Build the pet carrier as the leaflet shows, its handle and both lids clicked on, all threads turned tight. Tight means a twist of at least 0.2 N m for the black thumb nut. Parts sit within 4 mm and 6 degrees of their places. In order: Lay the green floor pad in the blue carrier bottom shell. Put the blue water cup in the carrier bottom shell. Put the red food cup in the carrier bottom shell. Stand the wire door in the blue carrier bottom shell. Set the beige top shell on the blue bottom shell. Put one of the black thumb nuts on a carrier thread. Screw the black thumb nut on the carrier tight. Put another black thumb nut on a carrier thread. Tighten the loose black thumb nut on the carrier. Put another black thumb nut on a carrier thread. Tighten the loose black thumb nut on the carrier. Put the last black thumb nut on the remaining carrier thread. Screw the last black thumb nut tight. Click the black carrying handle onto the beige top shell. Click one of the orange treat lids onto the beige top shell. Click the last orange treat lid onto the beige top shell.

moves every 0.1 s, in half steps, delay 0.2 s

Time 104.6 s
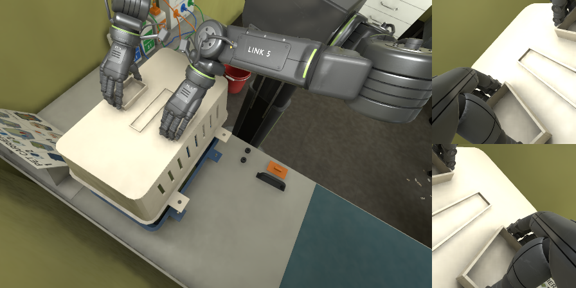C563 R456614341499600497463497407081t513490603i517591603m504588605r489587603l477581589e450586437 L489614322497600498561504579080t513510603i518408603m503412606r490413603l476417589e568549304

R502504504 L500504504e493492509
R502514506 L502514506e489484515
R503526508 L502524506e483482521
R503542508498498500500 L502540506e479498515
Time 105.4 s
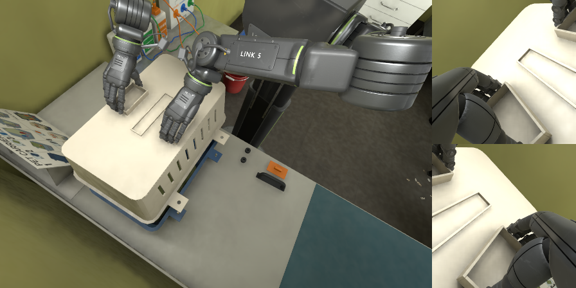C563 R455623343500600496462496408081t512490603i517591603m503588605r489587602l477581589e450590440 L488623323497600498561504579080t513510603i518409603m503412606r490413603l476417589e563549307

R499570492 L501570492e476544498
R500568494 L501568492498502500500
R502566494 L502564494
R502558498t498558495r501490502 L502558496
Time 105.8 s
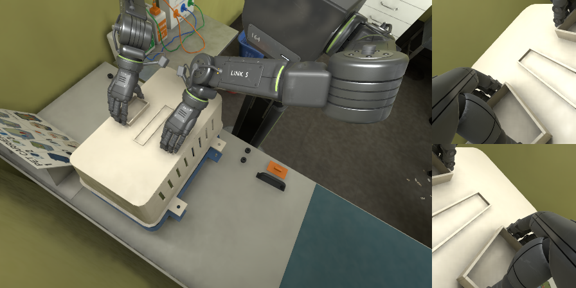C563 R454636341500600496462497408081t512490603i517591603m504588605r489587602l477581589e451595439 L487635322497600497561504579080t513511603i518409604m504413606r490414603l476417589e560556306

R504552500 L504550498e487550493
R504536500 L504538500e491546493
R504524500 L504524500e501540488
R504512500 L506512502e500526494
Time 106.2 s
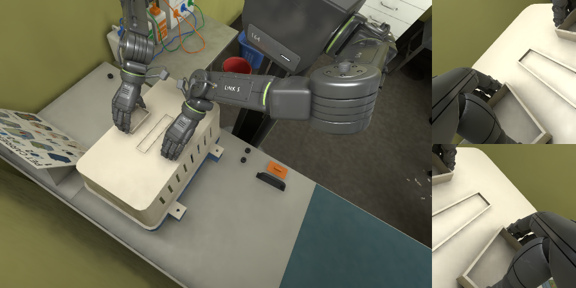C563 R454645341500600496462496408081t512490603i517591603m504588605r489587603l477581589e452599439 L487645321497600497561504579080t513511603i518409604m504413606r490414603l476417589e558563305

hold
L504498502
hold
hold
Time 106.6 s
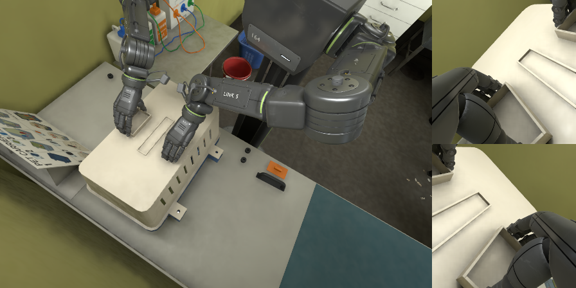C563 R454647341500600496462496408081t512490603i517591603m504588605r490587603l477581589e452600439 L487647321497600497561504579080t513511603i518409604m504413606r490414603l476417589e558566304

R504496502500500502500 L504498500i499531505
R506498502
R506502502 L506502500
R506506502 L506508500
R504510502 L506512500
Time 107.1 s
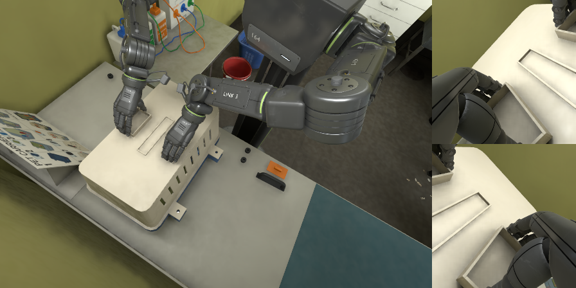C563 R454648341499600496461496408081t512490603i518591603m504588605r490587603l477581589e452600439 L487647321497600497561504579080t512511603i517409604m504413606r490414603l476417589e558567304

R504514502 L504516500
R504516502t499558495i500465504 L504516500
R504516502 L504518500
R504514502 L506516500
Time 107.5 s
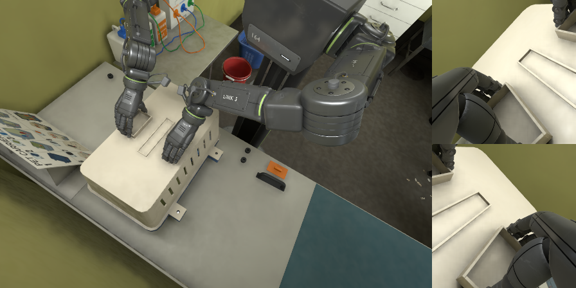C563 R454651341499600496461496408081t512490603i518591603m504588605r490587603l477581589e453601439 L487651321497600497561504579080t512511603i517409604m504413606r490414603l476417589e557569304

R504510502 L506512500
R504506502
hold
L504498502
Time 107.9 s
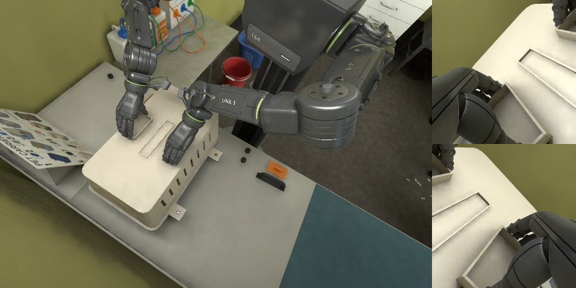C563 R454653341499600496461496408081t512490603i518591603m504588605r490587603l477581589e453603439 L487653321497600497561504579080t512511603i517409604m504413606r490414603l476417589e557571304

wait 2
R504500500t499530503i500483504m500489500r500495501 L504500500t498471504i500515504m500510501r500504501
Rt501500500i500499500m500500501r500500501 Lt501500500i500499500m500501500r501500500
Rt500499500i500501500m500501500r500501500l500501500 Lt500501500m500499500r500499500l500499500
R504498502t500499499i500501499m500502500r500502500l500502499 Lt500501499i500498499m500498499r500498500l500498499
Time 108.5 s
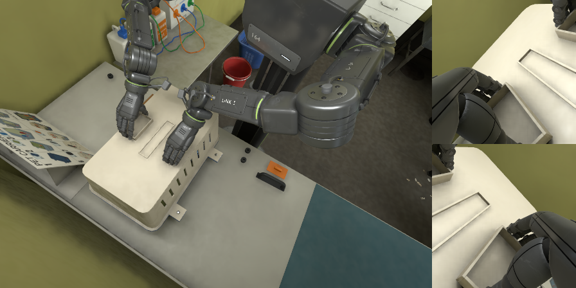C563 R454653341499600496462496408081t513489603i518592603m504589605r490587603l477581589e453603439 L487653321497600497561505579080t513512603i517409603m503412606r490414603l476417589e557571304

Rt499499499i500502499m500502499r500502499l500502499 Lt499501499i500498499m500498499r500498500l500498499
Rt499499499i500502498m500503498r500503498l500503499 Lt499501499i500497498m500497498r500497499l500497499
Rt499494497i500506496m500507496r500508495l500508495 Lt499506497i500495497m500493496r500491495l500490494
Rt500494496i500504497r500508496l499512492 Lt500505497i500496497
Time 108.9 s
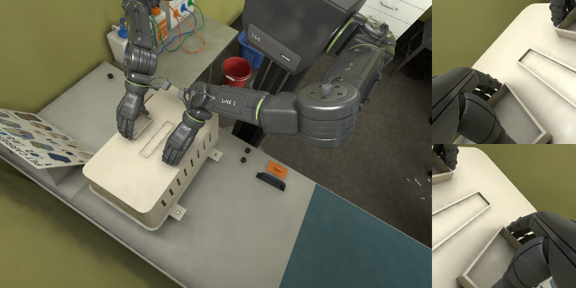C563 R454653341499600496462496408081t513486601i518594602m504591604r490590602l477583589e453603439 L487653321497600497562504579080t513515601i518406602m503410605r490411602l476416588e557571304

Rt500495498i500502499r500506497 Li500498498m500495497r500493496
Lt500501499l500496497
Rr500501499
Rt500501499 Lt500499500
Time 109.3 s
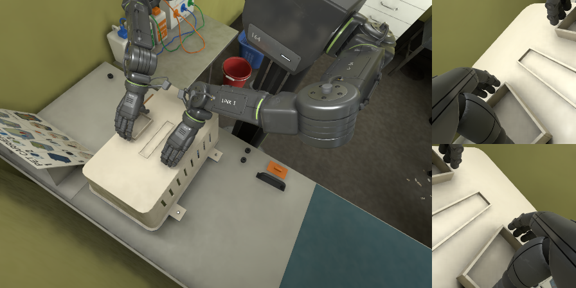C563 R454653341499600496462496408081t512480599i518598599m504597601r490597598l476594581e453603439 L487653321497600497562504579080t513520599i518403599m503404601r490403598l476407582e557571304

Rt500501500
hold
hold
hold
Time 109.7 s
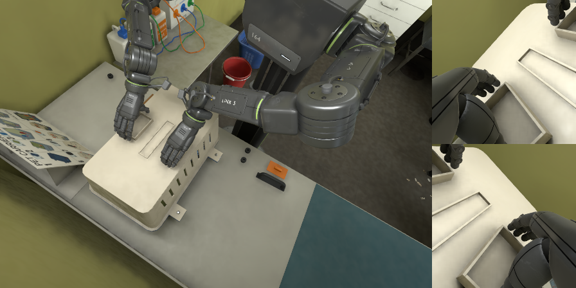C563 R454653341499600496462496408081t512481599i518597600m504598601r489598598l476595581e453603439 L487653321497600497562504579080t513519599i518403599m503403601r490402597l476405581e557571304

R504494500 L504494500m500499500
R504484500 L504486500
R498470502 L508470499e508478497
R491456509 L516456495e518468493
R481446513 L525446488e529458488
R469444520 L537446481e541458481
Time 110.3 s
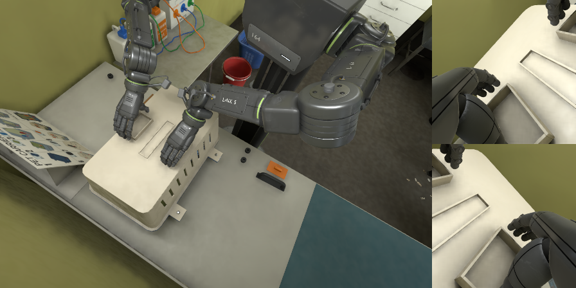C563 R453650341499600496462496408081t512481599i518597600m504598601r489598598l476595581e453601439 L488649321497600497562504579080t513519599i518403599m503402601r490402597l476405581e558568303

R467452520 L541454479
R471464520 L537466481
R481478513 L525478486
hold
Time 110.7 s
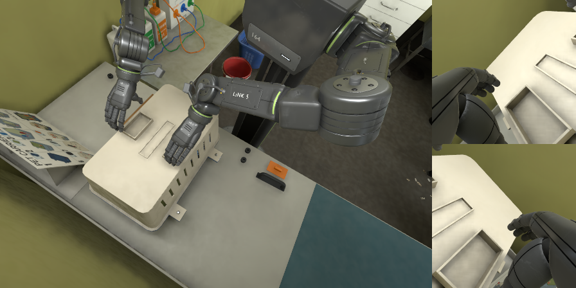C563 R449642344499600496462496408081t512481599i518597600m504598601r489598598l476595581e452597443 L492642318497600497562505579080t513519599i518403599m503402601r490402597l476405581e565562300

hold
hold
hold
hold
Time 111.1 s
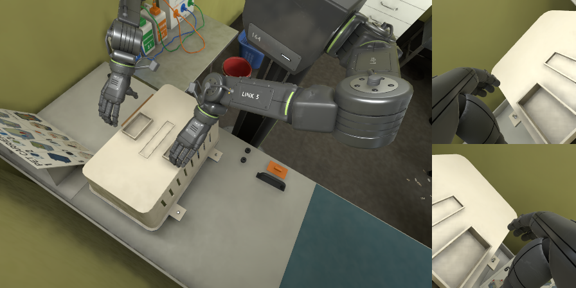C563 R446640345499600496462496408081t512481599i518597600m504598601r489598598l476595581e452596444 L494640317497600497562504579080t513519599i518403599m503402601r490402597l476405581e566561300

hold
Lt500499500i499501501m500506501r500501501
Lt500497502i498504503m500525499r499515503l500506504
Lt500494504i496507504m501550484r500548494l502531509
Lt500493504i496507504m501552467r502561469l505557494
Lm501534467r502544459l506554468
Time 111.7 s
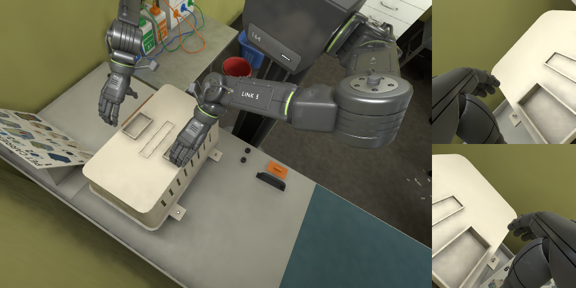C563 R446640345499600496462496408081t512481599i518597600m504598601r489598598l476595581e452596444 L494640317497600497562504579080t513516601i516406602m504429599r489421600l477414586e566561300

Lr502518468l506530462
Ll502507474
Lm501501494r500501496l500500491
L504498500r500500495l500500497
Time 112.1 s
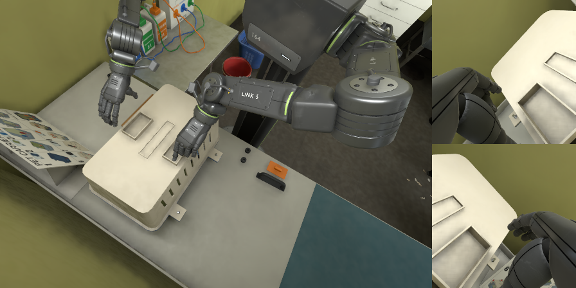C563 R446640345499600496462496408081t512481599i518597600m504598601r489598598l476595581e452596444 L494640317497600497562504579061t513511603i513412604m505463567r491466560l482468553e566561300

Rt501501500i499499501m500494501r500499501
Rt500503502i497496503m499475499r500484502l501494504 Lr500500498
Rt500506503i496493503m500450484r500451494l503467509 Lr500500499
Rt500507503i496492503m501448467r502440468l506443493
